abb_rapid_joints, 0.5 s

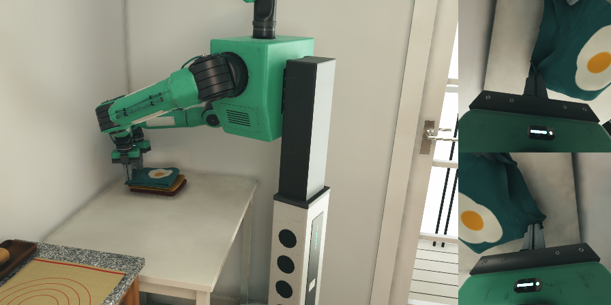R joints 51 -4 -34 35 25 -87 -80, 718 -84 846, -8 -2 -100, 97 21 -9, 2. L joints 66 10 -97 56 80 -69 -6, 658 40 847, -7 -4 -100, -80 -59 8, 3. Torso joints 801. Base. Camera -705 1300 1586, 53 -78 -32, -82 -57 3
T_ROB_R: MoveAbsJ [51.2,-4.0,-34.2,34.6,24.7,-87.0,-80.0], vmax, fine, tool0;
T_ROB_R: g_MoveTo 2.2;
T_ROB_L: MoveAbsJ [66.2,9.7,-96.7,55.6,80.4,-69.1,-5.6], vmax, fine, tool0;
T_ROB_L: g_MoveTo 2.9;
Set_torso [800.8];
Set_base [0.0,0.0,0.0];

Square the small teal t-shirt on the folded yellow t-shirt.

T_ROB_R: MoveAbsJ [50.7,-3.6,-34.2,36.1,24.2,-84.2,-79.7], vmax, fine, tool0;
T_ROB_R: g_MoveTo 30.2;
T_ROB_L: MoveAbsJ [66.8,9.7,-97.8,55.9,77.7,-68.3,-3.9], vmax, fine, tool0;
T_ROB_L: g_MoveTo 29.9;
Set_base [0.0,-0.1,0.0];
